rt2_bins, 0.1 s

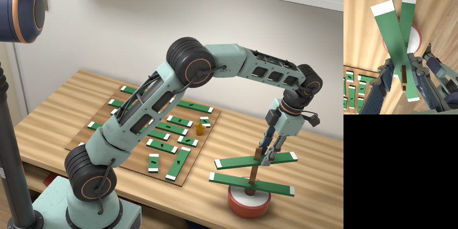R 419 -361 221, -7 20 -98, -84 -55 -5, 33. Base. Camera -583 -447 1105, 73 29 -61, 39 -92 4

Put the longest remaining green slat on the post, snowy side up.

0 128 128 114 128 128 127 213 128 128 128
